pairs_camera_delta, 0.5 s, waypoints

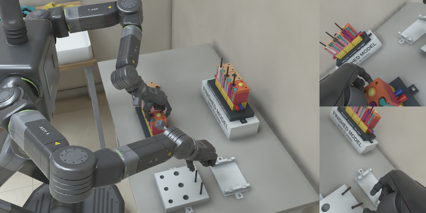R 123 187 1142, 1 72 69, 81 -41 42, 17, tips 15 25 124, 15 69 126, 6 44 74, -10 40 66, -21 39 59. L -9 37 1313, 1 73 68, -97 18 -18, 31, tips 16 -16 124, 15 -80 124, 6 -45 63, -10 -43 56, -22 -42 51. Base. Camera 1037, -1 -73 -68

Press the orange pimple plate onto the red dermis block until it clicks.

R: position x=+0 y=+0 z=+0 grip=-1 thumb thumb_x=+0 thumb_y=+0 thumb_z=+0 index index_x=+0 index_y=+0 index_z=+0 middle middle_x=+0 middle_y=+0 middle_z=+0 ring ring_x=+0 ring_y=+0 ring_z=+0 little little_x=+0 little_y=+0 little_z=+0 | L: position x=+2 y=-13 z=-10 rotation rx=+0.0 ry=+0.2 rz=-0.2 grip=+5 thumb thumb_x=+0 thumb_y=+4 thumb_z=+0 index index_x=+0 index_y=-3 index_z=+0 middle middle_x=+0 middle_y=+0 middle_z=+0 ring ring_x=+0 ring_y=+1 ring_z=+0 little little_x=+0 little_y=+0 little_z=+0 | base forward=+0 left=+0 turn_left=+0.0
